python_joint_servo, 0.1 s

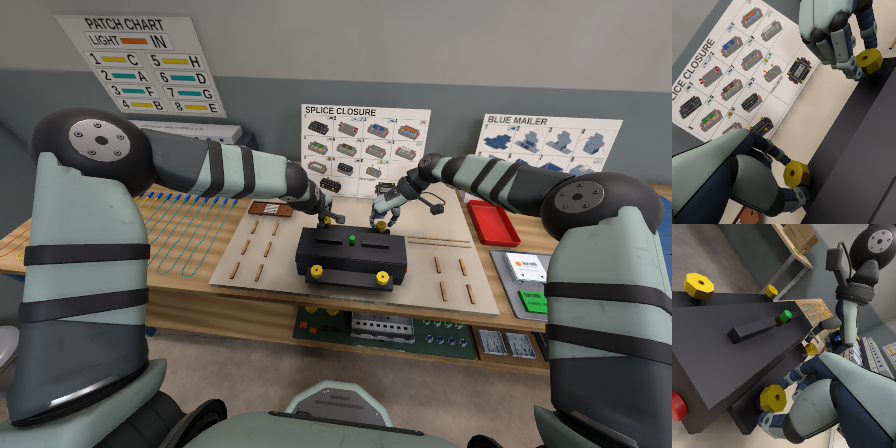R joints 118 14 29 68 -8 -58 -88, 564 -79 102, -1 -1 -100, -15 99 -1, 20, tips 13 17 104, 12 62 105, 6 37 60, -8 34 53. L joints 130 15 41 102 37 5 -16, 564 84 103, 0 1 -100, -98 18 0, 19, tips 12 -18 105, 14 -61 105, 5 -38 53, -9 -36 47. Torso joints 675. Base. Head 6 49. Camera 133 8 585, 65 7 -75, 10 -99 0
right.servo_j([2.055, 0.244, 0.508, 1.183, -0.148, -1.015, -1.531])
right.gripper.move(0.020)
right.move_thumb(0.013, 0.017, 0.104)
right.move_index(0.012, 0.062, 0.105)
right.move_middle(0.006, 0.037, 0.060)
right.move_ring(-0.008, 0.034, 0.053)
left.servo_j([2.268, 0.254, 0.724, 1.779, 0.638, 0.088, -0.275])
left.gripper.move(0.019)
left.move_thumb(0.012, -0.018, 0.105)
left.move_index(0.014, -0.061, 0.105)
left.move_middle(0.005, -0.038, 0.053)
left.move_ring(-0.009, -0.036, 0.047)
torso.move(0.675)
base.move(0.000, 0.000, 0.000)
head.move(0.103, 0.851)

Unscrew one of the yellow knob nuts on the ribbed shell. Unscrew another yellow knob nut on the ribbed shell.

right.servo_j([2.161, 0.340, 0.559, 1.462, 0.038, -0.609, -1.304])
right.gripper.move(0.021)
right.move_index(0.012, 0.063, 0.105)
right.move_middle(0.005, 0.037, 0.062)
right.move_ring(-0.008, 0.034, 0.055)
left.servo_j([2.239, 0.385, 0.671, 1.720, 0.358, -0.096, -0.801])
left.gripper.move(0.020)
left.move_thumb(0.013, -0.016, 0.105)
left.move_middle(0.005, -0.036, 0.058)
left.move_ring(-0.009, -0.035, 0.050)
